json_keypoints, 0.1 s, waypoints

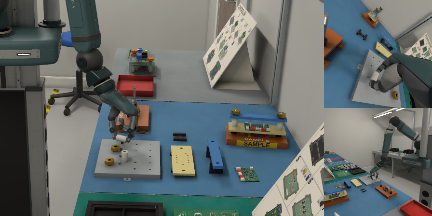R 324 392 41, 10 -8 -99, 42 91 -3, 13, tips 15 26 124, 16 65 125, 6 43 69. Base. Camera 1737 320 679, -93 12 -36, 11 99 4
{"arm": {"points": [311.7, 401.9, 159.7, 317.1, 376.9, 41.3, 330.9, 406.7, 40.2], "thumb": [15.4, 26.2, 123.6], "index": [15.8, 64.8, 125.4], "middle": [6.3, 43.3, 68.6]}, "base": [0.0, 0.0, 0.000]}

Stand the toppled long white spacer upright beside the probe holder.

{"arm": {"points": [311.8, 401.5, 163.5, 320.1, 382.1, 44.9, 328.4, 400.3, 44.2], "thumb": [16.0, 32.5, 122.4], "index": [16.8, 57.7, 123.4], "middle": [6.2, 43.3, 67.0]}, "base": [-0.1, 0.0, 0.000]}
